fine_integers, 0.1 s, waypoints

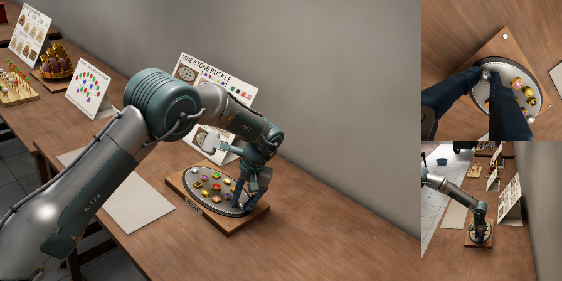R 667 -77 50, -5 17 -98, -35 92 18, 23. Base. Camera -77 -452 785, 71 46 -54, 58 -81 7
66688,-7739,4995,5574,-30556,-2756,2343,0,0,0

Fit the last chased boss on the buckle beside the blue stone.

67424,-7783,4959,-5447,-31272,-2751,1211,64,-70,-1
